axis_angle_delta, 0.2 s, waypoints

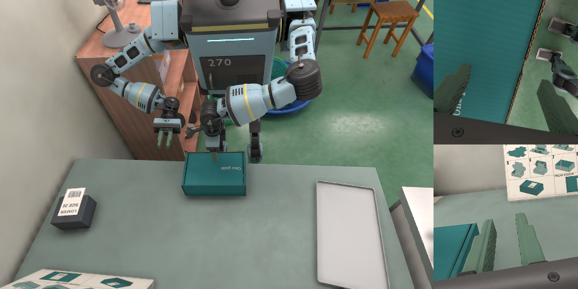R 404 -270 495, 100 4 -3, 4 -99 10, 24. L 409 -62 468, 0 -1 -100, -100 -3 0, 77. Base. Camera 997 65 1280, -60 -12 -79, -8 99 -9

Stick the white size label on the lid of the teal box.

right position: 3.2 -2.2 -0.2; rotation: -0.95 0.20 0.22 9.0; gripper: 2.8
left position: 2.2 3.0 2.3; rotation: -0.97 -0.09 -0.24 2.1; gripper: 8.6
base: 0.0 0.0 0.0
